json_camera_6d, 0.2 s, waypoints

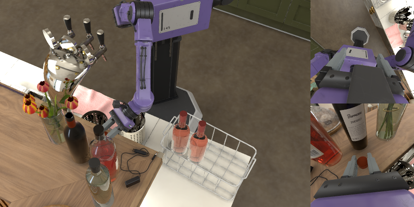R -202 123 1646, -75 66 12, -54 -70 46, 32. L 148 -423 1602, -1 56 83, -95 26 -19, 94. Camera 1486, 1 -55 -83
{"right": {"position": [-0.202, 0.123, 1.646], "rotation": [-0.385, -0.277, -0.880, -0.544, -0.702, 0.459], "gripper": 0.032}, "left": {"position": [0.148, -0.423, 1.602], "rotation": [0.324, 0.788, -0.523, -0.946, 0.264, -0.189], "gripper": 0.094}}

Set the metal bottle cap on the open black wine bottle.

{"right": {"position": [-0.205, 0.087, 1.587], "rotation": [-0.385, -0.279, -0.880, -0.543, -0.702, 0.460], "gripper": 0.000}, "left": {"position": [0.148, -0.424, 1.602], "rotation": [0.324, 0.788, -0.524, -0.946, 0.263, -0.189], "gripper": 0.094}}
